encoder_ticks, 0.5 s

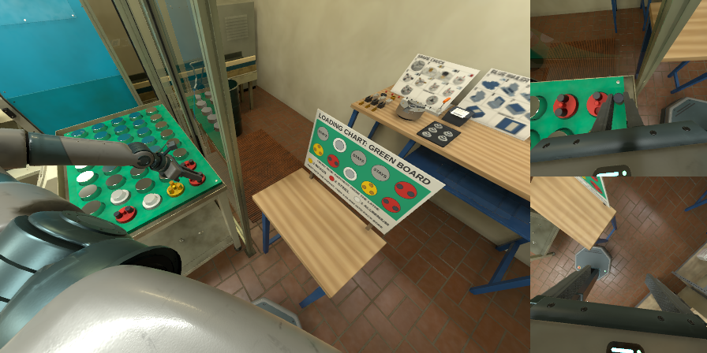R joints 130 76 -95 139 -58 104 -113, 333 -359 485, 0 0 -100, 0 -100 0, 128. L joints 18 92 -57 109 79 -20 -2, 479 540 125, 49 -22 -84, -40 -92 1, 23. Torso joints 943. Base. Head 25 50. Camera 123 34 763, 58 27 -77, 42 -91 0
3530,2907,963,3627,1394,3229,762,128,2254,3093,1403,3294,2946,1815,2023,23,943,0,0,2048,2333,2616

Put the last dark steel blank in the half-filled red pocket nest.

3531,2908,963,3628,1394,3229,761,128,2251,3050,1408,3102,3352,1787,1542,0,943,0,0,2048,2333,2616
